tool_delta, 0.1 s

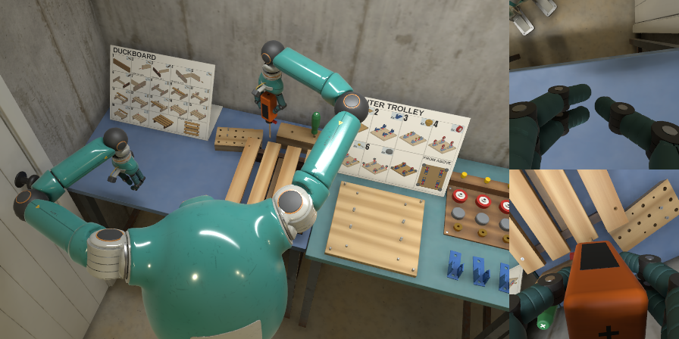R 42 1203 1131, -3 100 0, -76 -2 65, 35, tips 0 -23 143, 12 29 147, -12 29 147. L -426 1365 934, 0 100 0, -89 0 45, 3, tips 0 9 143, 12 -11 145, -12 -11 145. Base. Camera 1483, -1 81 59, 100 1 0

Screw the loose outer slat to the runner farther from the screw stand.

R516558505498500499485t500535481i500468488m500467487 L500500500500500500510t500506503i500496501m500497501 B500500500
